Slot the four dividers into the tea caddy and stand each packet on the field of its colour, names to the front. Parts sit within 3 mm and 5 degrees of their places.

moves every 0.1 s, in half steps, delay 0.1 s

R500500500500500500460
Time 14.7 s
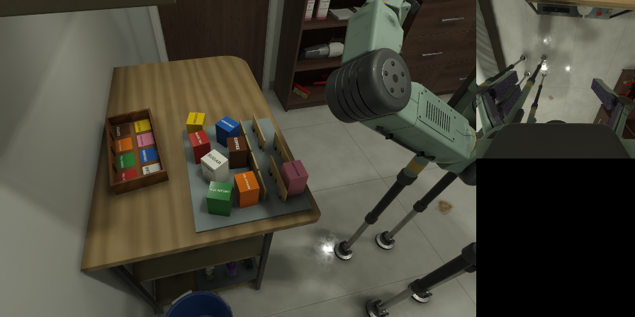C550 R585589410500600500473500596120e549559333

R499502486500496500460
R498508466500490500460
R497514440500482500460
R496518416500474500460
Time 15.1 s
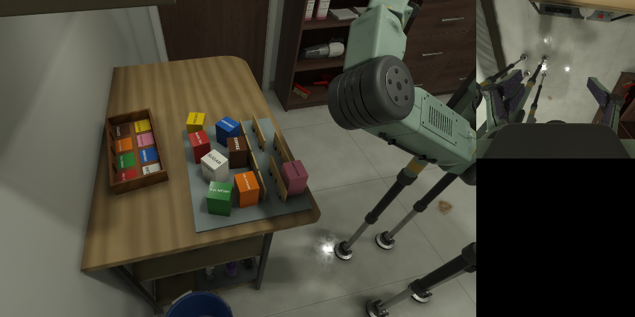C550 R584590405500600500467500595104e549560330

R494520404500472500460
R495520398500470500460
R495522398498468498460
R493522398498470498460e556524380
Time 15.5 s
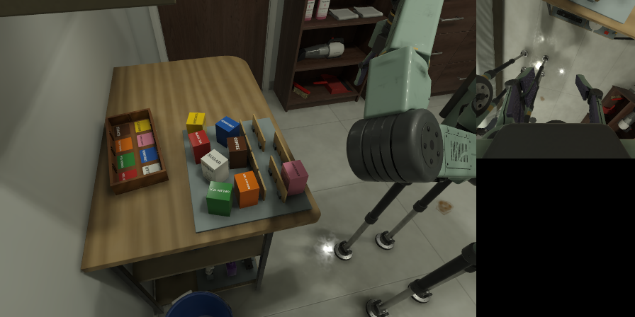C550 R583595381500600501445499583063e554568302

R493522396498470500460e582516372
R495522394498468500465e610508371
R495522396498468498500e636504374
R495520398498470500500e653502391
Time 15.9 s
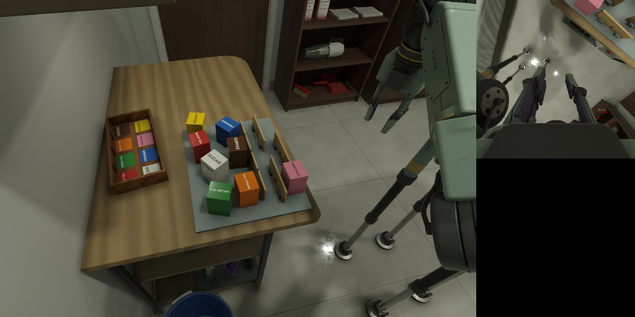C550 R582600358500600501427499568027e578571273

R495522396498470500500e666506409
R493522396498468500500e673508430
R493520398498468500500e672506456
R495520398498470500500e669502478
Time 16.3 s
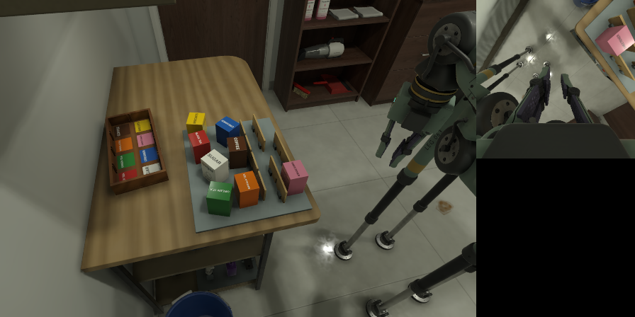C550 R581604338500600501414500551019e606573259

R495522396498470500500e664496497
R493522398498470500500e644494513
R493520398498468500500e613506515
R493520396498468502500e597504522
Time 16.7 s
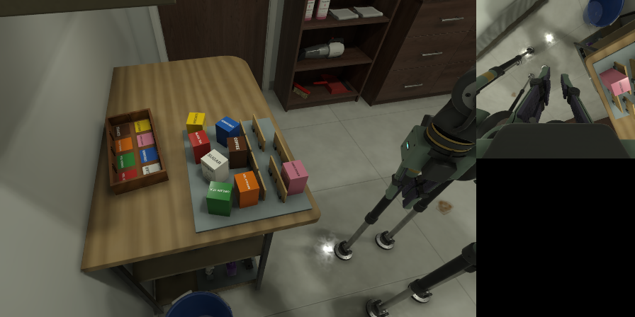C550 R580609315501600501405500530019e641574257

R491522395498470502500e577508520
R493522396498470500500e563494525
R493522398498470500500e551486526
R493520396498468500500e535498516
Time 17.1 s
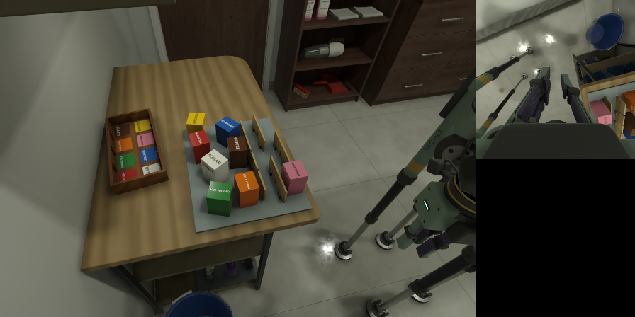C550 R579614292501600501400501507019e660575262

R491522393498468500500e520510505
R491524393498468502500
R492524410496472502500
R493522432496480500500
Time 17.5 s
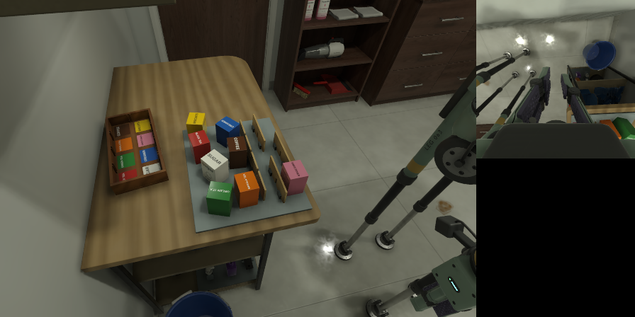C550 R577620268500600501402500481019e666577264

R494518458498488500500
R495510484498494500500
hold
R498500500
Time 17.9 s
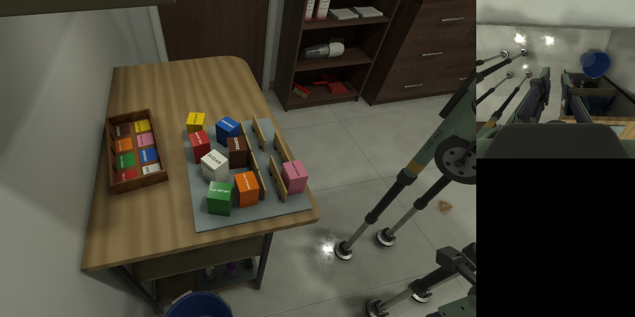C550 R577622262500600500403500475019e665578263

hold
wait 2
B500499500
B501496500
B502492500
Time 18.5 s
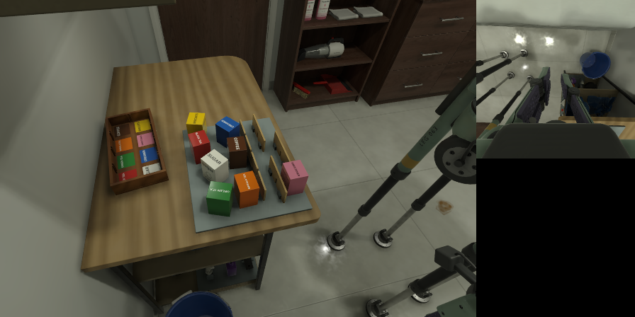C550 R576622262500600500403500475019e665578263

B504488500
B505485499
B506482499
B507478499
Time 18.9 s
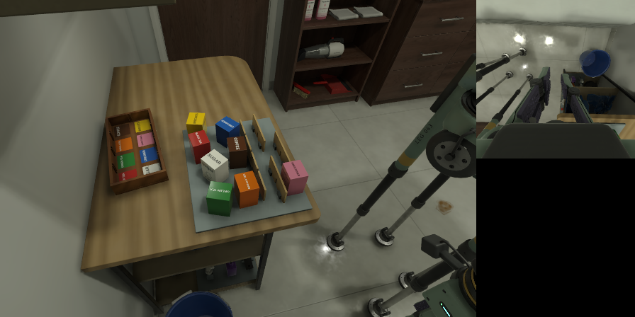C550 R573622267500600500403500475019e662578267

B508474500
B508471500
B509468499
B510466499
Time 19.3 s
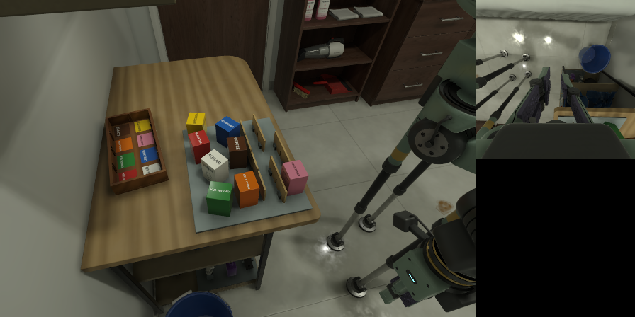C550 R566622278500600500403500475019e656578277

B511464499
B512462499
B512461499
B512460499
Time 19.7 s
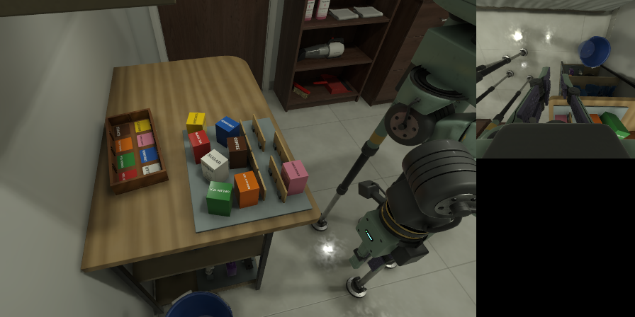C550 R557622293500600500403500475019e647578291

B513458499
B513456499
B513456499
B513456499
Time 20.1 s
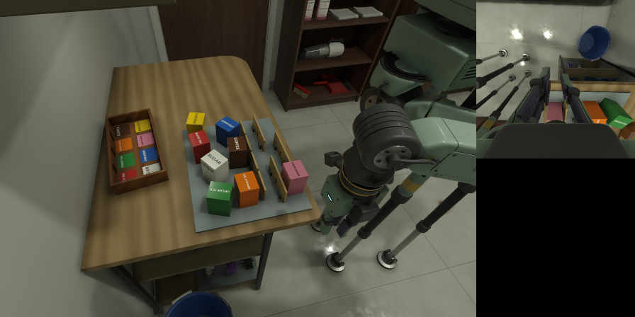C550 R546622309500600500403500476019e636578308

B513457498
B513456498
B513457499
B513459499
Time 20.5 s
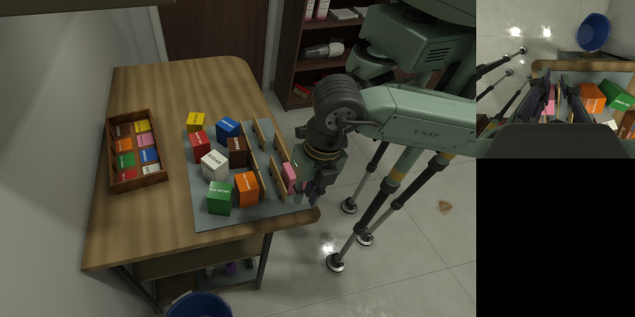C550 R535622327500600500403500476019e625578325

B512461499
B511463499
B510465499
B510467499
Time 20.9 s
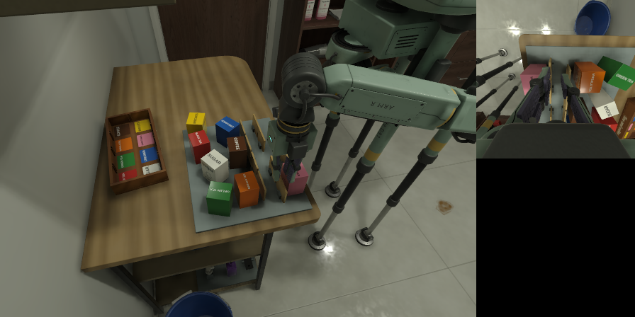C550 R525622343500600500403500476019e615578341

B510468499
B509472499
B507475500
B506478500
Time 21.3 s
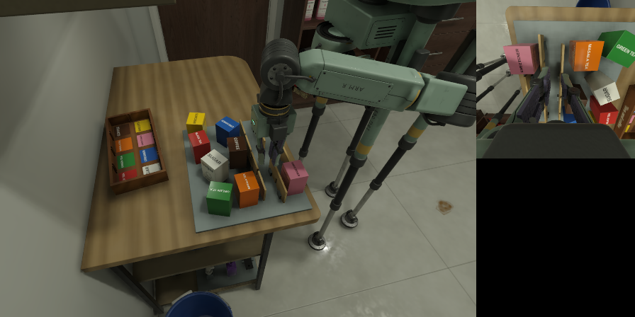C550 R517622356500600500403500477019e605578355

B506482500
B505485499
B503489499
B502492500
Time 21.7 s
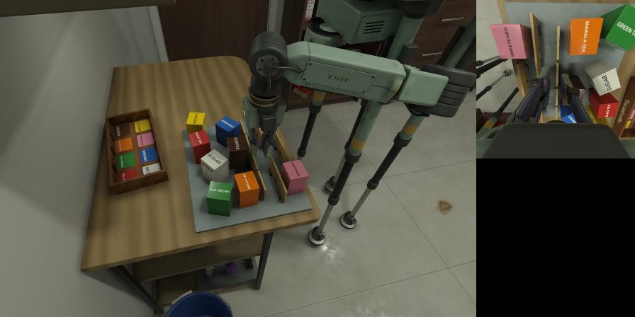C550 R513622362500600500403500477019e602578360

hold
hold
hold
hold
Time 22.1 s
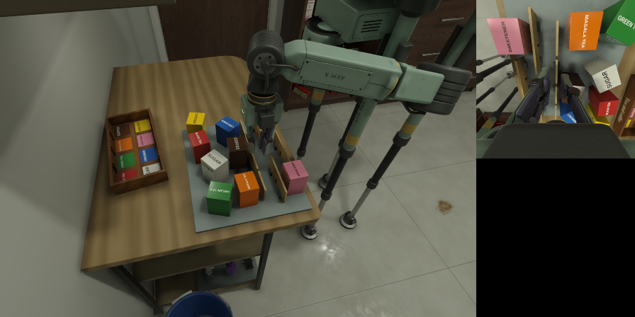C550 R512622363500600500403500477019e601578362

hold
R496516508
R493532514
R494538510500502500500
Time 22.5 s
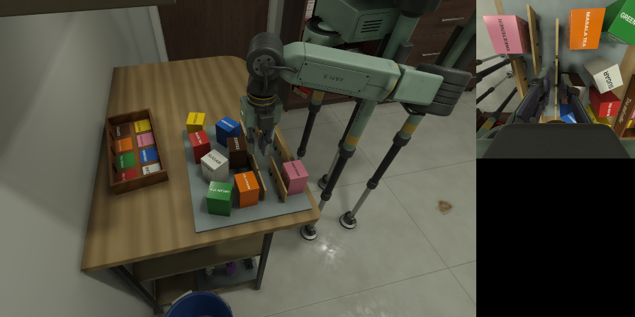C550 R512626364500600500403500477019e601579362

R498538504
R500542500
R500546500
R500540500
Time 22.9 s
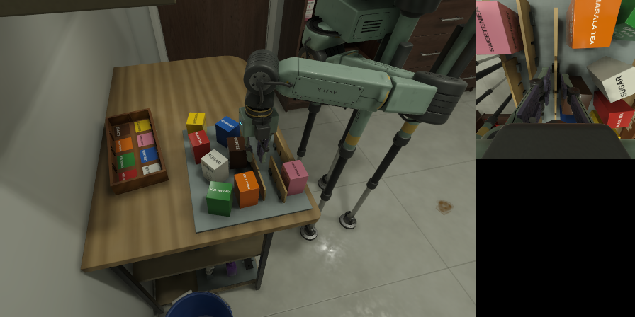C550 R511634365500600500403500478019e601583361

R500530500
R500516502
R500504500
hold
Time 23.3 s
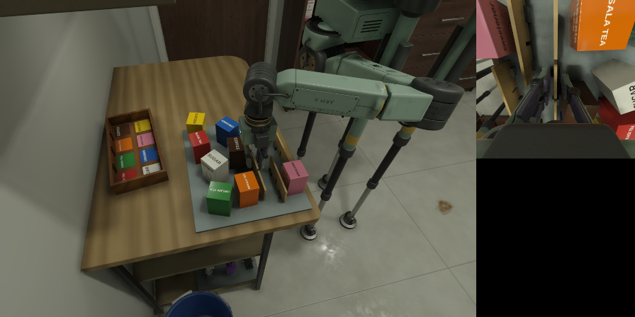C550 R511639365500600500403500478019e601586360

R500500500500500500481
hold
hold
hold
hold
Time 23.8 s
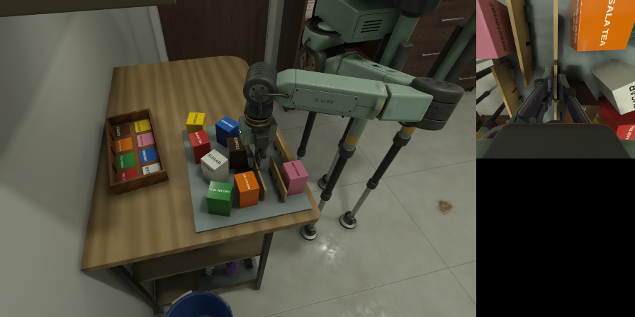C550 R511639365500600500403500478005e601586360

hold
hold
hold
R500478500
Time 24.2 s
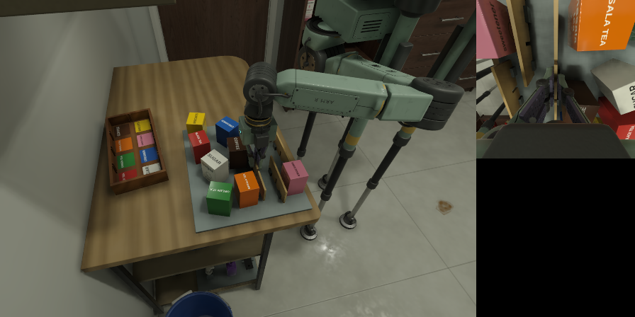C550 R511639365500600500403500478004e601586360

R500454500
R500432500
R500416500
R500420500
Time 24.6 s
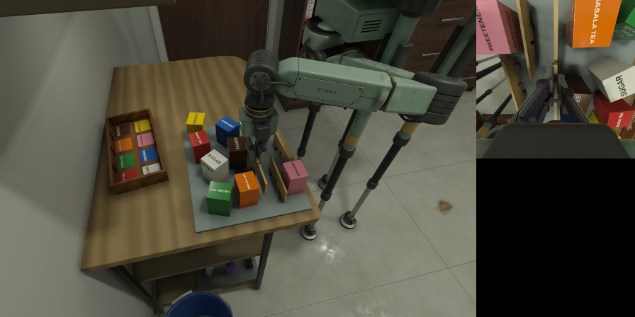C550 R511630365500600500403500478004e601582361

R498432500
R484448501
R466462504500498500500
R452482508
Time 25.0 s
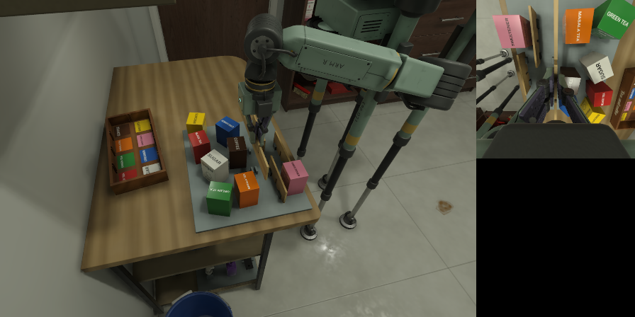C550 R510615365500600500403500478004e598575362

R442496509500498500500
R425502511500496500500
R413504512500496502500e418480490
R405506514500496502500
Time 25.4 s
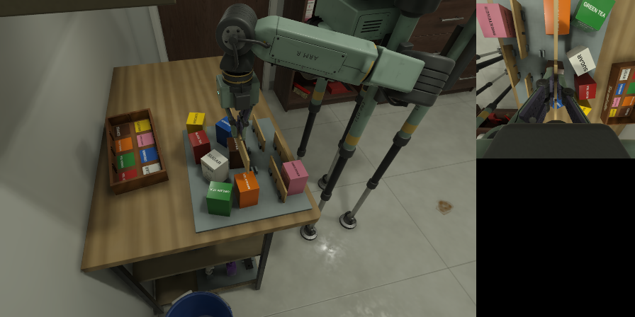C550 R494613367501600500403501475004e580569359

R399504515500496502500
R397504517500496502500
R397506517500496502500
R397506515498496502500
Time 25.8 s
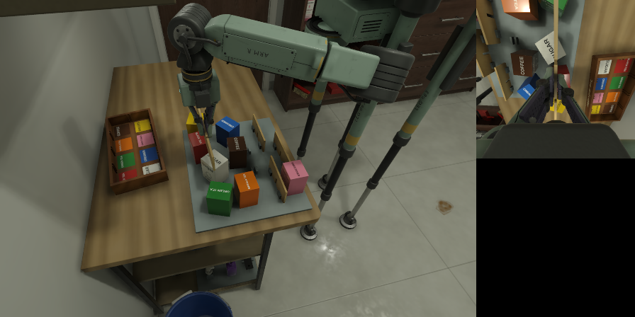C550 R473614371501600501404501472004e558568359

R397504515498496502500
R397504515500496502500
R399504515500496502500
R401506514500496502500
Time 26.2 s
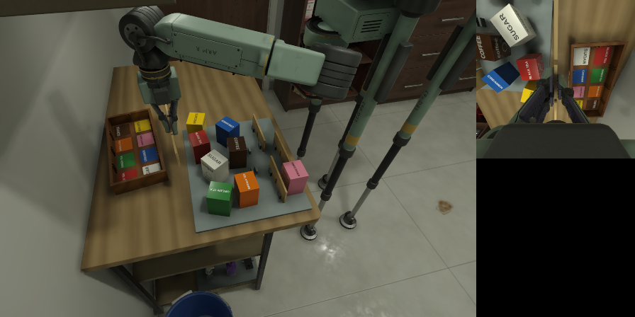C550 R450615374501600501405501469004e535569363

R399508513500496502500
R401522514498494502500
R413536514
R442546509498496502500
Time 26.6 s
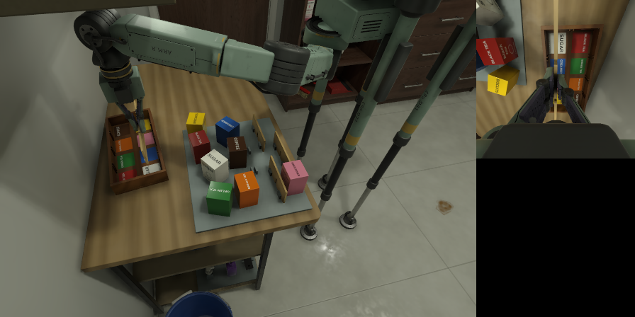C550 R431617377501600501406501466004e519571370

R472548503
R490538498
R498526498
R500512500
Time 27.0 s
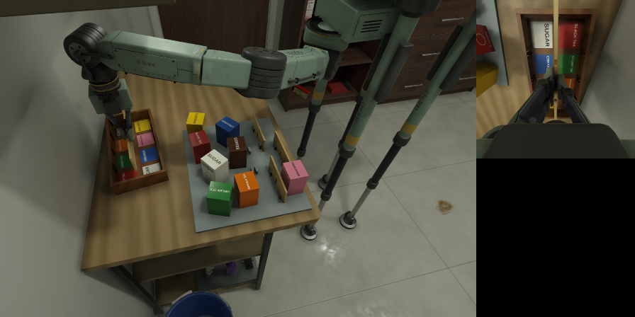C550 R422627378500600500407500464004e512577373

hold
hold
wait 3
R500500500496500498500
R500504500494500498500
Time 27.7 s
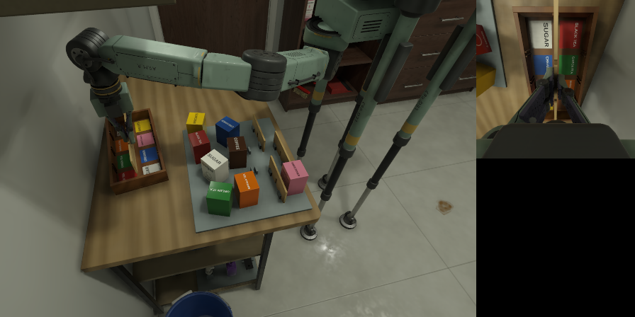C550 R422628378500600500407500464004e512577373

R500508500496500498500
R500510500
R500510502
R498506504
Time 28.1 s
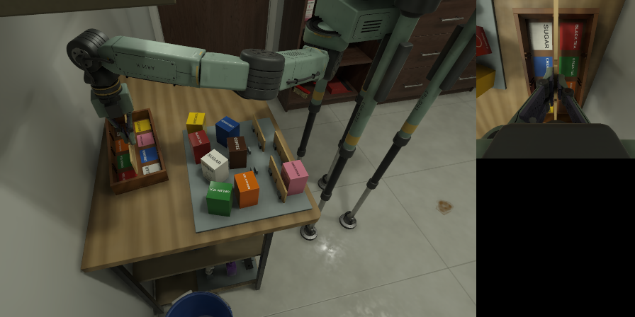C550 R423629378502600497407501464004e511577373

R498506502502500502500
R500508500504500502500
R502510500506500502500
R500510500
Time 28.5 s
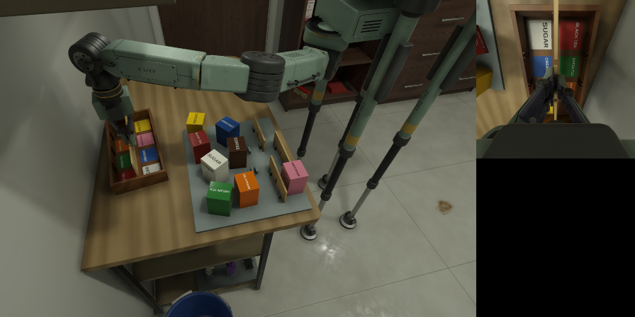C550 R422631378501600499407500464004e512579372

R500512500
R500512498
R500512498
R500512500
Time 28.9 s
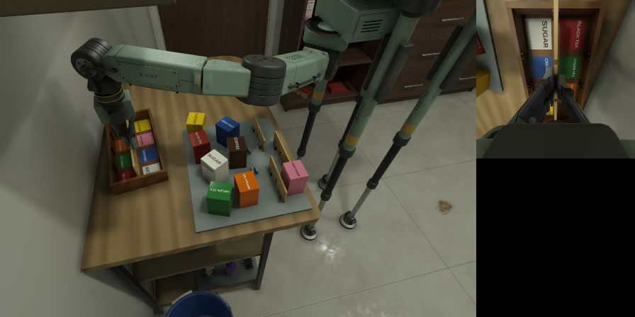C550 R422633378500600500406500465004e512580372

R500510500
R500510500
R500510500
R500510500
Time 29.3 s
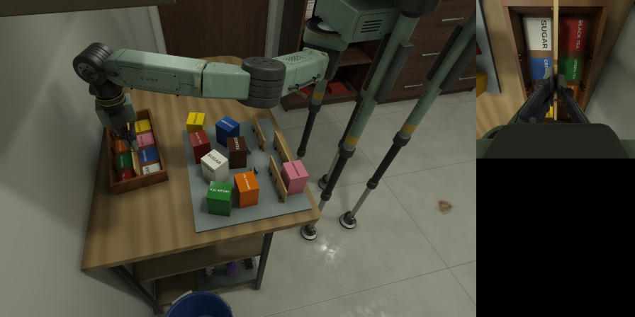C550 R422636378500600500407500464004e512581371

R500512500
R500512500
R500510500
R500506500
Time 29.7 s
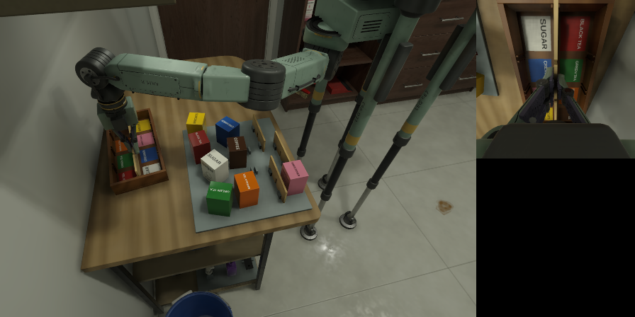C550 R422639378500600500407500465004e512582371

hold
hold
R500502500500500500513
hold
hold
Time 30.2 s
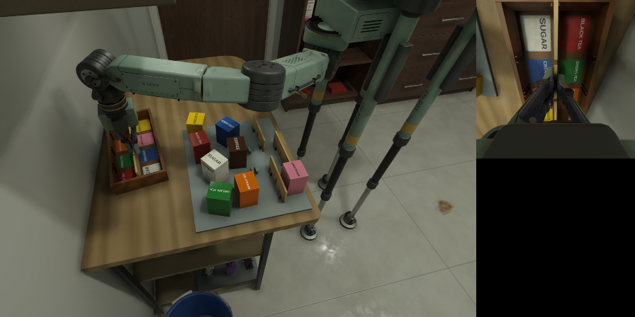C550 R422639378500600500407500464008e512583371

hold
hold
hold
R500494500
R500474500
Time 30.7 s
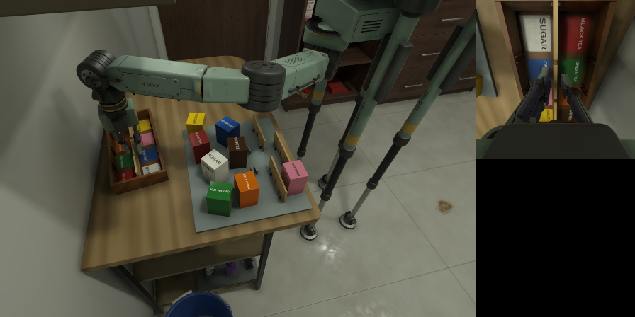C550 R422639378500600500407500464019e512583371

R502448498
R510424498500502500500
R528422497
R562448491500502500500
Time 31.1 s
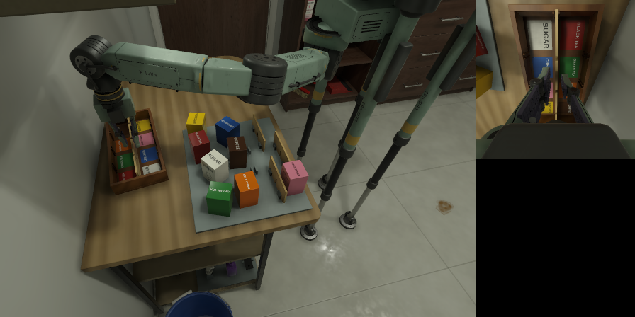C550 R423629378500600500406500465019e513578372

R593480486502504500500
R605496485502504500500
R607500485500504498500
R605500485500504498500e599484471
